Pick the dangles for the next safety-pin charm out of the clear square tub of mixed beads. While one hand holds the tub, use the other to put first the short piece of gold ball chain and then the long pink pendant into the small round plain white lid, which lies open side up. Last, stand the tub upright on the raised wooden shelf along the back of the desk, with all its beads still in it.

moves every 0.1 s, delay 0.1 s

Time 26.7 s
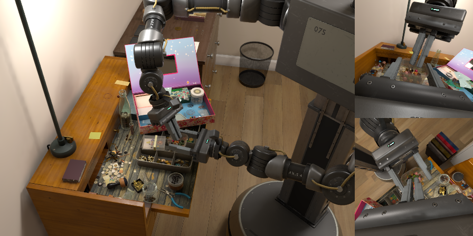C543 R503723461537587468435500424006e487641540 L499723462405504532532500595062e619714409

R503512497
R502508498
R501503499500500500500
hold
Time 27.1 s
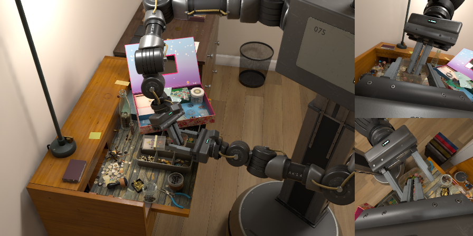C543 R504727460537587466434499425006e487644541 L499723462405503532532500595062e619714409

hold
R500500500500500500494
hold
hold
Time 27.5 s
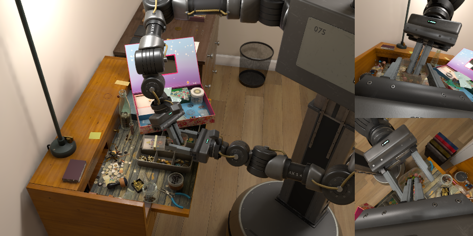C543 R504727460537586466433499425002e487645541 L499723462405504532532500595062e619714409

hold
hold
hold
R501494500
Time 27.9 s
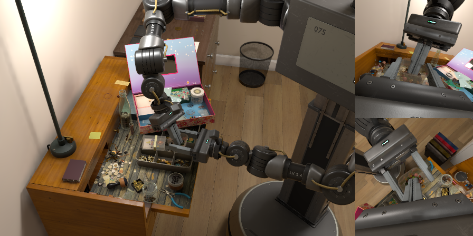C543 R504727460537586466433499425001e487645541 L499723462405503532532500595062e619714409

R502488499
R503480499
R503475499
R503475500
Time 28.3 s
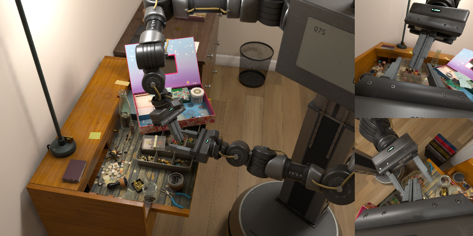C543 R505720460537587466433499425001e487641542 L499723462405503532532500595062e619714409

R503480499
R501490500
R500497500
hold
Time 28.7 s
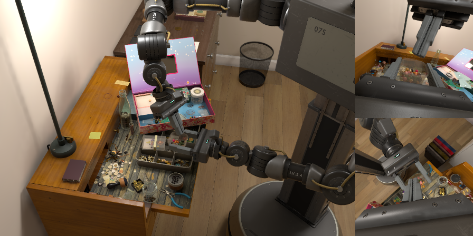C543 R505714460537587466433499425001e487639543 L499723462405503532532500595062e619714409

hold
R499502507500504500500
R496504516499509500500
R493506526499514500500
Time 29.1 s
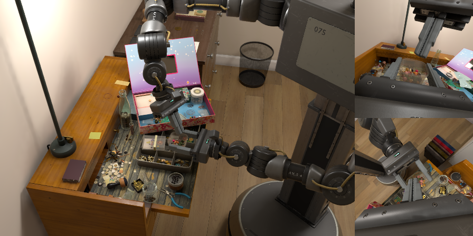C543 R504715463535586464429499430001e488640548 L499723462405503532532500595062e619714409

R491507533499517500500
R490508536498519500500
R491508534498518499500
R495505520499511499500 Le496495495
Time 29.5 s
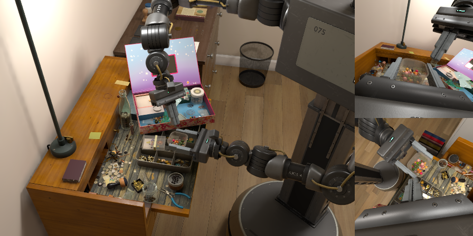C543 R501718476525586455414498449001e493641563 L499723462405504532532500595062e619714409

R498501506500504500500 Le491490489
R500500499 Le489487487
Le488487488
R498503509500505500500 L499501500500500498500e490488490
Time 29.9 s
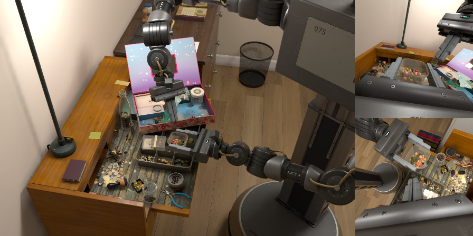C543 R500719479523585453411498454001e496642570 L499723462405503532532500595062e616711405

R493506525500513500500 L499502502499500495500
R490507535499518500500 L499504502499500491500
R490508537498519500500 L498506502499500487500
R490508536498519500500 L498507500498500485500
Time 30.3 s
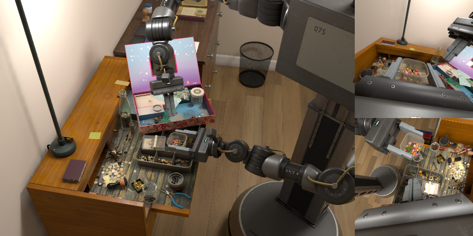C543 R496722492511585448403498477001e505642584 L498726462407516532532497595062e612706401

R490508536499519500500 L498507499498500484500
R489509537499520500500 L498508499498500484500
R489510537499520499500 L498507501498500484500
R489512537499519499500e525496522 L498507501498500484500
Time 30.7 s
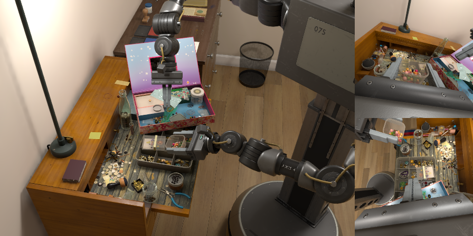C543 R492726506497584445400498502001e513640594 L497728462412535531531493595062e608702399

R489515538499519500500e524497521 L498507500498500484500e483483502
R489517538499520500500e522497518 L498507500499500484500e482480504
R489519538498520500500 L499507499499499484500
R490522537499519500500 L500508500498500484500
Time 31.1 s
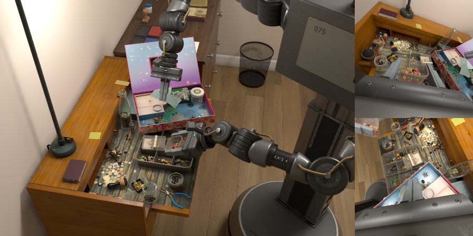C543 R487734524480583447406500535001e525638605 L496732462424558530528488595062e599693401

R490521535499517500500 L499507500498500485500
R492516527499513500500 L499506500498500487500
R495510518500509500500 L500504500499500489500
R498505509500505501500 L501502500499500493500
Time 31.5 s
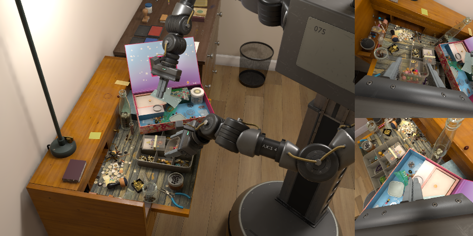C543 R484741536471582451414501552001e528637606 L496735463436571528526486596062e594688406

L501501499
hold
hold
hold
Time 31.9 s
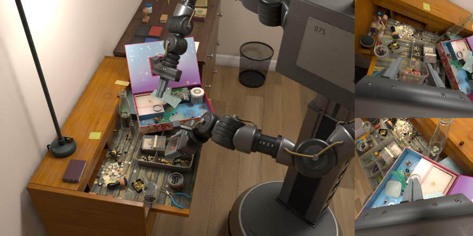C543 R483741537469582452416500554001e528637606 L496735462439574527525485596062e592685408

hold
R498505495
R495511491
R493517488
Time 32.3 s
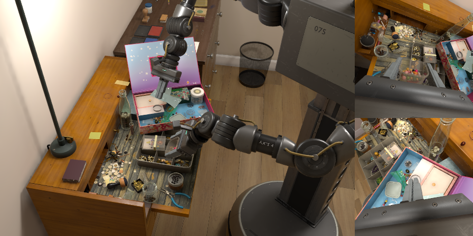C543 R482744535469582451416500554001e525638604 L496735462439574527525485596062e592685408

R492519488
R495516491
R499512496
R501509499
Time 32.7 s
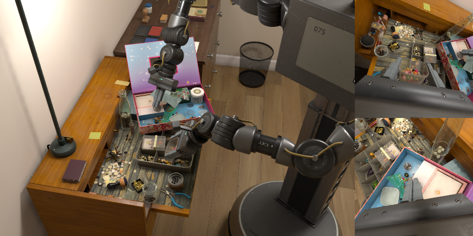C543 R480750531469582452416500554001e518641599 L496735462439574527525485596062e592685408

R500505500
R500503500
hold
hold
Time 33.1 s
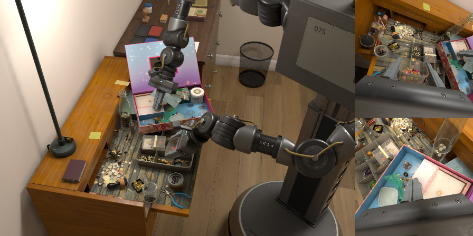C543 R480752532469582452416500554001e516643597 L496735462439574527525485596062e592685408

hold
R501500500499500500510 L500499500500500500490
R500500500499500500507
R500500500
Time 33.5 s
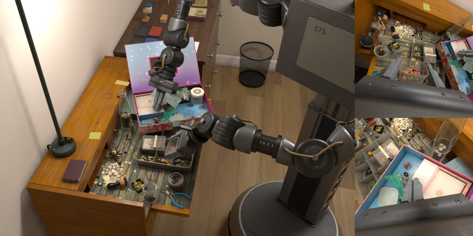C543 R480752532469581451416500554006e516643597 L496735462439574527525485596061e592685408

R500499500501500500497
hold
R500500499500500500508
hold
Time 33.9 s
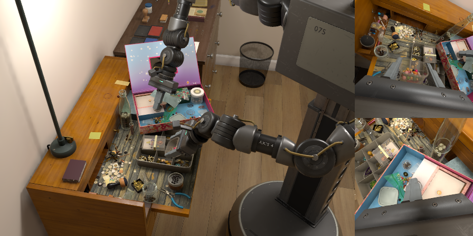C543 R480752532469582452416500554000e516643597 L496735462439574527525485596061e591685408

hold
hold
R500500500500500500497
hold
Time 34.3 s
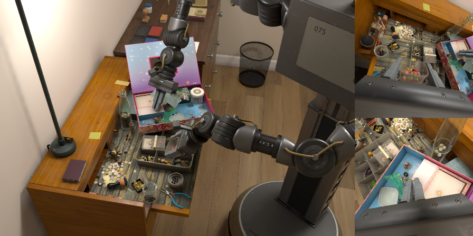C543 R480752532469581451416500554006e516643597 L496735462439574527525485596061e591685408

R500500500500500500505
hold
hold
hold
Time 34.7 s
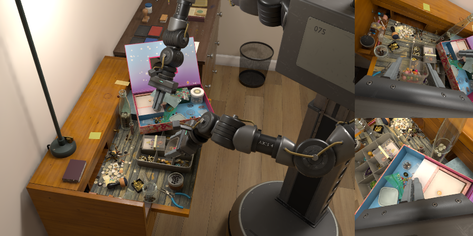C543 R480752532469581451416500554004e516643597 L496735462439574527525485596061e591685408

hold
R500498500 L501500500502500500500
R500494500 L503499500505500502500
R501486499 L505497500508499504500
R501475499 L507495500511499505500
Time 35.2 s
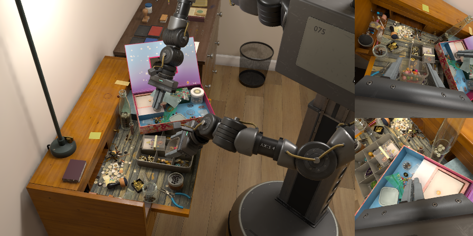C543 R480751532469582451416500554004e517642598 L496735462437572531525481595061e593687407

R502465498 L508495500513499505500
R503457494501500498500 L508494500513499506500
R506459484504499494500 L508494500513499506500
R510469472508499490500 L507495500514499506500
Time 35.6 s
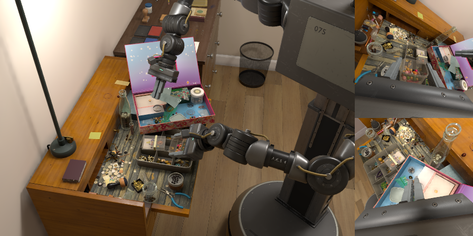C543 R481733529472584453416502554004e526637605 L500732463431558543525464590061e602696400

R514482464510499487520 L507496499514499506500
R515490460510498486500 L507496499513499506500
R516493460511498486500 L507494499513500506500
R517493460511499485500 L508494500514500506500
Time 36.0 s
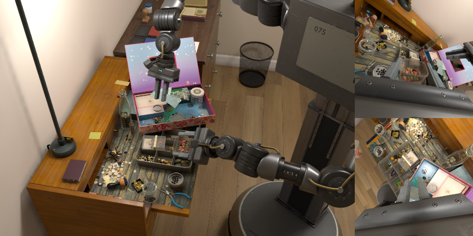C543 R487727515488592464416510553025e516639597 L503730462427544551527450582061e609702398

R516493460511499485500 L508494500512499507500
R516494460511498486500 L508495499510500507500
R517493459511498486500 L508496501504502507500
R517492460511499486500 L507498502495503507500
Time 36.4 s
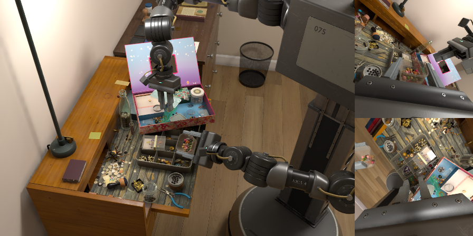C543 R494724496511597481418520554024e495643567 L506728462423527558534441573061e618709398

R517492460511499485500e477489434 L505499503489504507500
R517492461511498485500e482481432 L505500503488505507500
R517491461511498486500e487476431 L505500502489504506500
R517491461511499486500e494475430 L504500501492503505500
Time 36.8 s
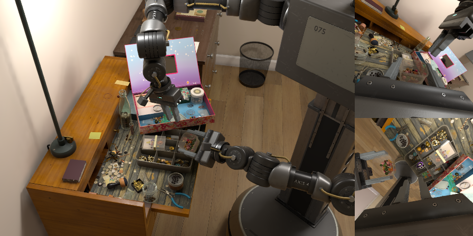C543 R501721481531595495422528556024e488639546 L508728464424528558543456579061e618708396

R519491461510499487500e499482434 L503499501495502503500
R525494461509499488500e504490437
R529498467506499491500e507494450
R529502476503499495500
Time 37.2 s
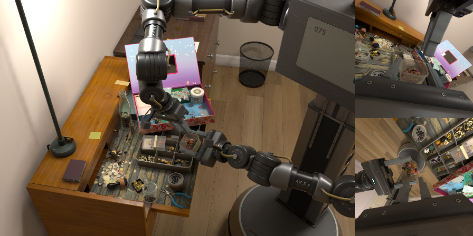C543 R512718462549587509427535559024e487630512 L509728464424529558546462580061e618708394

R524504486
R515503493
R508501496
hold
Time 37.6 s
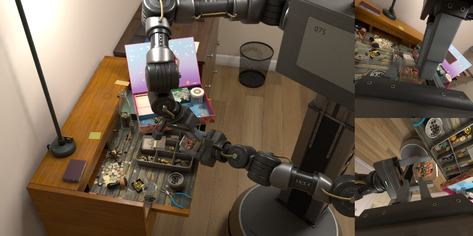C543 R519719458550586510428535559024e488632507 L509728464424529558546462580061e618707394

hold
hold
hold
L500499500502500504500
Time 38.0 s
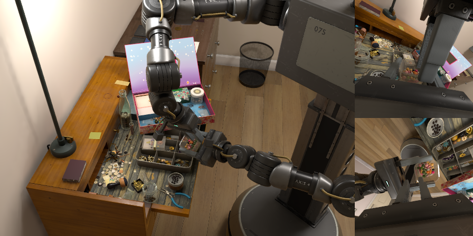C543 R519719458550586510428535559024e488632508 L509728464424529558546462580061e618707394

L499498500504500509500
L499498500507500513500
L500498501508500516500
L500497501508500517500
